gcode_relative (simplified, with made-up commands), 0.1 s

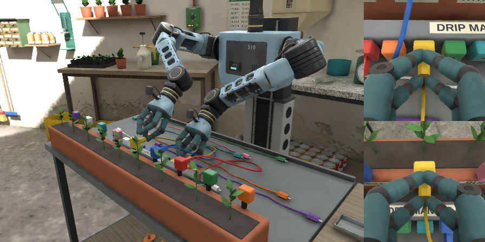R 657 2 137, 75 1 -67, 1 -100 0, 0, tips 19 -5 129, 19 5 131, -19 9 130, -19 -8 131. L 575 89 60, 76 0 -65, 0 -100 0, 0, tips 19 4 130, 19 -5 132, -19 -9 131, -19 8 131. Base. Camera 1146 689 478, -65 -68 -34, -72 70 -3

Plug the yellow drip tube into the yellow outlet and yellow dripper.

T1 G91 G1 X-1.5 Y0.2 Z1.2 A0.0 B0.0 C0.0 S29.0
T1 M100 (thumb) 0.0 -9.2 0.9
T1 M100 (index) 0.0 13.5 1.5
T1 M100 (middle) 0.0 13.1 2.0
T1 M100 (ring) 0.0 -12.2 1.9
T2 G91 G1 X-1.4 Y0.1 Z1.0 A0.0 B0.0 C0.0 S27.6
T2 M100 (thumb) 0.0 9.3 0.9
T2 M100 (index) 0.0 -13.5 1.5
T2 M100 (middle) 0.0 -13.3 2.0
T2 M100 (ring) 0.0 12.2 2.0
